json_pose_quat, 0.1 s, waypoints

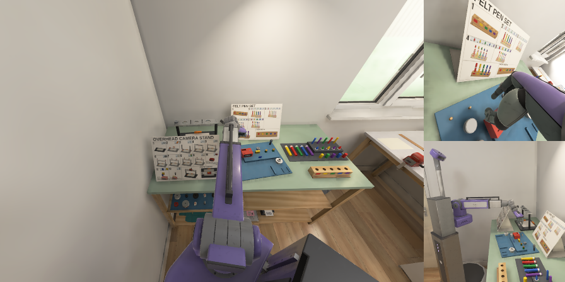R 382 -592 970, 0 0 -100, -14 -99 0, 8, tips 16 28 120, 16 66 122, 6 36 85, -9 31 77, -18 32 69. Base. Head -49 44. Camera 10 107 1667, 48 -54 -69, -75 -66 0
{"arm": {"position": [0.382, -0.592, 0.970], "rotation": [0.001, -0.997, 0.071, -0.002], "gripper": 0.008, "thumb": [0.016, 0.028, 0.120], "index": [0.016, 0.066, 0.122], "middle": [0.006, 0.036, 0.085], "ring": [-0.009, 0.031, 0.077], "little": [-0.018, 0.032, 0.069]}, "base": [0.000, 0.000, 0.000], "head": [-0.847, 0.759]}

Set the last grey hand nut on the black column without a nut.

{"arm": {"position": [0.341, -0.634, 0.955], "rotation": [-0.002, -0.997, 0.079, 0.000], "gripper": 0.021, "thumb": [0.015, 0.019, 0.122], "index": [0.015, 0.076, 0.123], "middle": [0.006, 0.037, 0.087], "little": [-0.018, 0.032, 0.071]}}
